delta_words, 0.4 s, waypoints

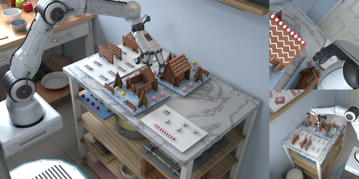R 81 907 1378, -8 99 -8, 72 1 -70, 135, tips 21 -12 176, 34 143 178, 9 146 178, -14 57 93, -30 56 85. Base. Camera 1031, 1 61 79, 100 -1 0

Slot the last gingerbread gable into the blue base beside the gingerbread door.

R left 9 up 12 away 33 tipaway 1 ccw 8 close 30t500511501i500479500m500479500r500500499l500500500
